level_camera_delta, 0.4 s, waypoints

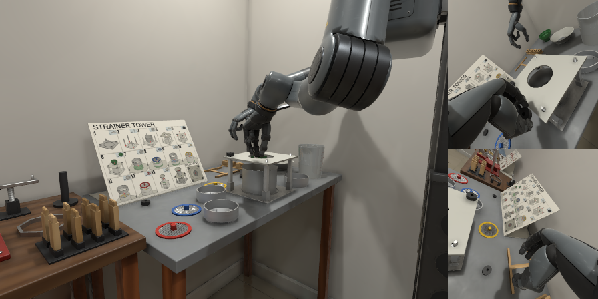R 82 125 1196, 2 100 1, -98 2 -18, 40, tips 16 18 123, 26 75 124, 6 75 125, -13 40 67. L 110 133 828, -1 100 -2, 44 -1 -90, 22, tips 17 -28 123, 25 -66 124, 6 -67 124, -14 -43 56. Base. Camera 312, 0 15 99, 100 0 0

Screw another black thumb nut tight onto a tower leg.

R500500500500500500501t500500500i500500500m500500500r500500500 L518497506500504500485t501489497i499506499m500505498r500500500 B500500500
